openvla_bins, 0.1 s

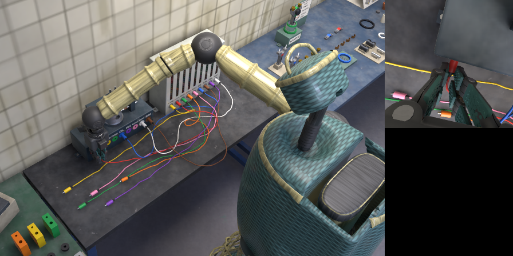R -377 113 1789, -8 65 75, 74 -47 49, 12. Base. Camera 2312, 7 -67 -74

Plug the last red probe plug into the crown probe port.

128 128 128 128 128 128 14 128 128 128
